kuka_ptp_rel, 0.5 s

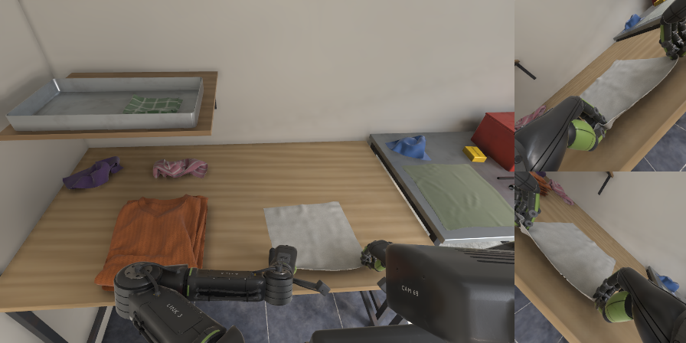R joints 95 55 -124 143 13 -68 98, 388 -145 26, 22 6 -97, 95 23 23, 0, tips 15 48 121, 22 56 126, 4 54 124, -12 50 122, -27 52 109. L joints 71 50 -98 141 15 -76 88, 388 98 23, 21 -11 -97, -94 24 -23, 0, tips 16 -48 121, 24 -55 126, 4 -53 124, -13 -49 122, -28 -52 109. Torso joints 333. Base. Camera -46 231 777, 76 -6 -65, -6 -100 1

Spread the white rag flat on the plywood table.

R: PTP_REL {A1 2.39, A2 -0.35, A3 0.63, A4 0.19, A5 6.79, A6 0.25, A7 -2.16}
R: GRIP(23.5)
R: SET_thumb({thumb_x -3.1, thumb_y -36.7, thumb_z 11.3})
R: SET_index({index_x 0.5, index_y 24.0, index_z 5.8})
R: SET_middle({middle_x -0.3, middle_y 17.7, middle_z 3.7})
R: SET_ring({ring_x 0.0, ring_y 14.3, ring_z -0.7})
R: SET_little({little_x 0.7, little_y 13.9, little_z 0.0})
L: PTP_REL {A1 1.88, A2 -0.52, A3 1.25, A4 0.18, A5 6.70, A6 -1.20, A7 -1.33}
L: GRIP(23.5)
L: SET_thumb({thumb_x -2.7, thumb_y 36.5, thumb_z 10.5})
L: SET_index({index_x 1.6, index_y -24.8, index_z 5.3})
L: SET_middle({middle_x -0.3, middle_y -16.7, middle_z 3.1})
L: SET_ring({ring_x 0.5, ring_y -14.1, ring_z -0.1})
L: SET_little({little_x 0.1, little_y -14.0, little_z 0.0})
